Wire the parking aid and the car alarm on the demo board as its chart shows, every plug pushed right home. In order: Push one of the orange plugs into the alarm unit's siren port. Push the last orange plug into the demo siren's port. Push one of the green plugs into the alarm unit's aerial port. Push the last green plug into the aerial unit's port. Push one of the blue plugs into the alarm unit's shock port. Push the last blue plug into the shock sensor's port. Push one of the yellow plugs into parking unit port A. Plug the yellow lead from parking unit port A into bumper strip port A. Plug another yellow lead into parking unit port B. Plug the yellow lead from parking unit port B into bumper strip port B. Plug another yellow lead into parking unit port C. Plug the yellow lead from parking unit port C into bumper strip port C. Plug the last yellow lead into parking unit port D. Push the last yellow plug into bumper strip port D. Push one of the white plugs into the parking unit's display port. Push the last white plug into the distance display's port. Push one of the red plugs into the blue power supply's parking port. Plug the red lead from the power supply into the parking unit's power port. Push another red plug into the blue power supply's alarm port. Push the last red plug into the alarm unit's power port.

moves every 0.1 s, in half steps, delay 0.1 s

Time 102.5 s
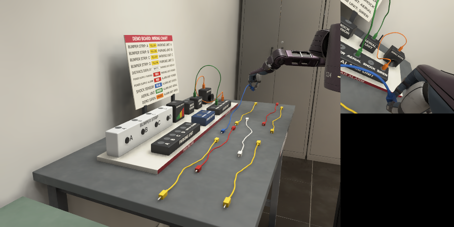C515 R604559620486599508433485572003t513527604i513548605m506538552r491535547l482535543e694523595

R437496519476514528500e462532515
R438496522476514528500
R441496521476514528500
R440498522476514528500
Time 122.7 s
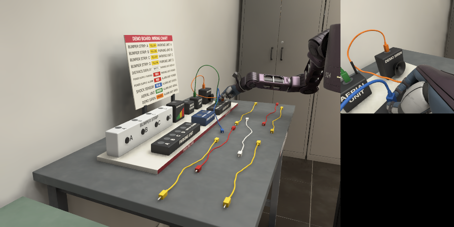C515 R566576630425566500502502600003t513527604i513548605m506538552r491535547l482535543e665551594

hold
Rt501521492i504479490m500500501r500501501
Rt503531485i506470482
R499504496t504532484i507469481r500501500
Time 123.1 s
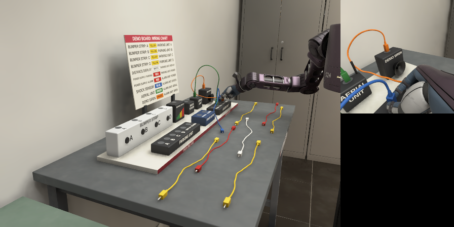C515 R566576630425566500502502600002t513528604i514547605m506538553r491536547l482535543e665551594

R499506496
R497508495t504532484e496516488
R497508495e494520485
R497508495e494518485
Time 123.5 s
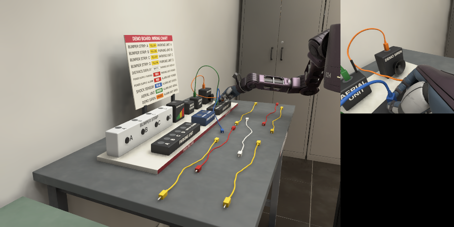C515 R566577629425566500502502600001t512528604i514547605m506538553r491536547l482535543e665552593

R499510496e496514488
R499514497e496514488
R497516497e495514490
R497518497e495512490
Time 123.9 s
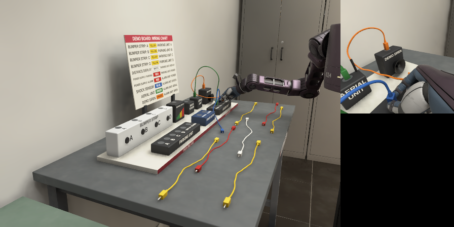C515 R566577629425566500502502600001t512529604i514547605m506538553r491536547l482535543e665555591

R497520497e496512488
R497522497e496512488
R497520497e497512491
Re496510492
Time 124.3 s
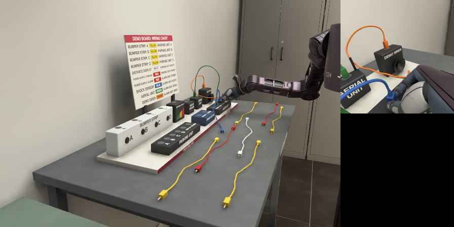C515 R566579629425566500502502600001t513529604i514547605m506538553r491536547l482535543e664557589

hold
hold
R497508497t502524489i504475487e503496503
R498498499500500500500t500509497i501491497e505490510
